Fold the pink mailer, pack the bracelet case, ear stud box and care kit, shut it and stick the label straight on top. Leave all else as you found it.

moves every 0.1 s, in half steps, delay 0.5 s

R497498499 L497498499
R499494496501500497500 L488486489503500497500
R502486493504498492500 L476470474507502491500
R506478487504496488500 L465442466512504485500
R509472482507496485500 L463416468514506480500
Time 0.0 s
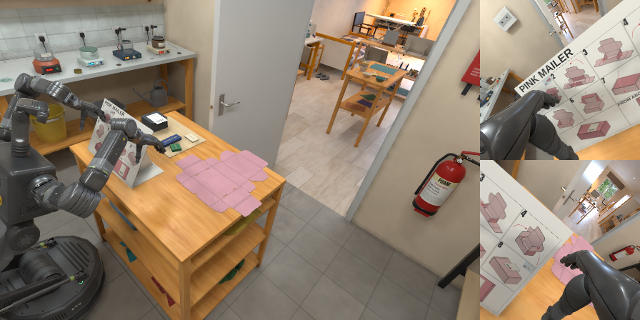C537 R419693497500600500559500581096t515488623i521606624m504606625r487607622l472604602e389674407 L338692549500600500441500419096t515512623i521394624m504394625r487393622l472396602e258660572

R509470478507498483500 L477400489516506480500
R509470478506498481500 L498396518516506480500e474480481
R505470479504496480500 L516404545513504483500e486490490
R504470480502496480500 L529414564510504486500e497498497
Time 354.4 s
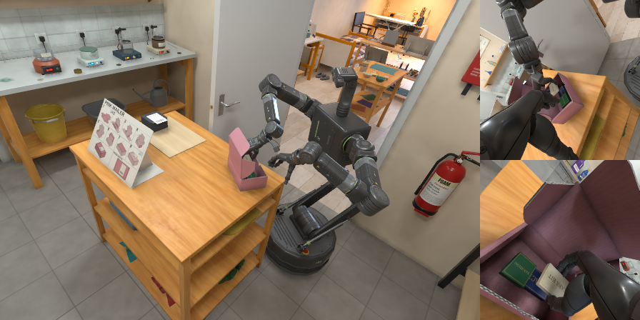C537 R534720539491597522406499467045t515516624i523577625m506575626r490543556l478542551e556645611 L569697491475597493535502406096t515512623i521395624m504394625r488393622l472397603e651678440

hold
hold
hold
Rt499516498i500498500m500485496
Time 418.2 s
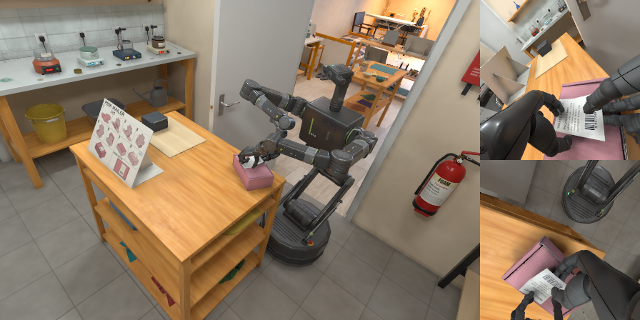C537 R553713543424546454542589520016t515531624i524563626m507563625r490541564l478540558e532652613 L536718530498600501585503447045t515484624i524424626m506424625r490460566l479461560e627668482

Rm500496500 Lt500501500i500498500
Rm500495500 Li500499500
Lt500502500
Li500501500
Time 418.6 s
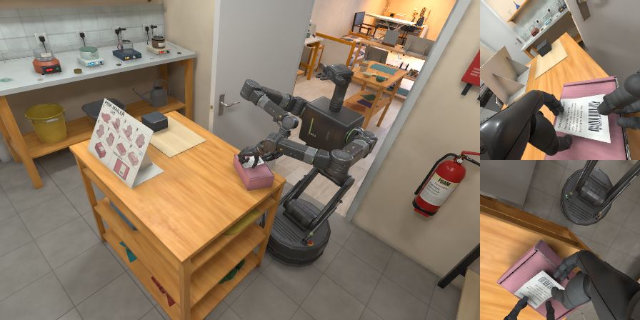C537 R559713546425546453542588521019t515531624i524562625m506567625r490541565l479539559e533651611 L536717530498600501585502447046t515483625i523422625m506421625r490460566l479461560e627668482

Lm499494503
L503520497i500501500
Li501502500
R499500498
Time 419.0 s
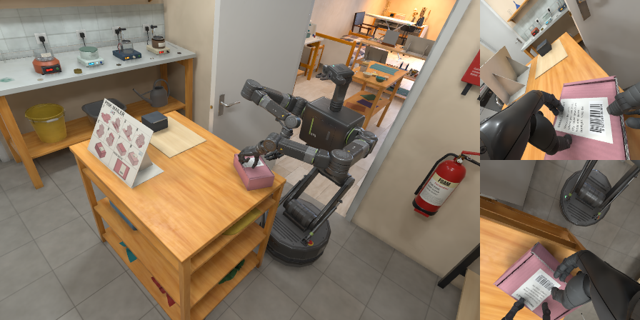C537 R560713546425547453542588521016t515531624i523562625m506562625r490540566l479540560e533651610 L536717530498600501585502447047t515483625i523421625m506422625r490460566l479461560e627668482

hold
Lt500502499i500501500
Lm500494503
Lt500501500
R498496501 Lt500499500i499502500
R493478505
R486454509 Lt500499500
R474428517e506462553
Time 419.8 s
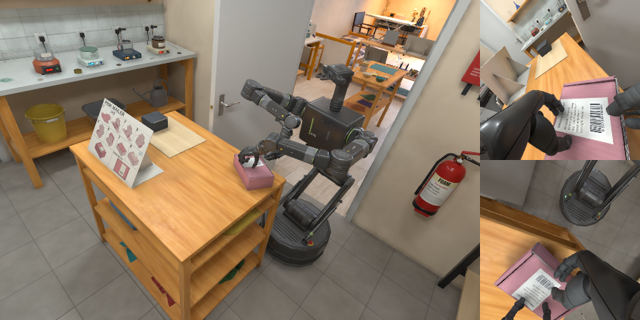C537 R560713546425547453542588521016t515531624i523562625m506562625r490540566l479540560e533651610 L536717530497600501585503447048t515485624i524422625m506422625r490460566l479461560e627668482

R464414525
R451412536
R441422544 Lm499495503
R429438552 Li500499500
R424452556
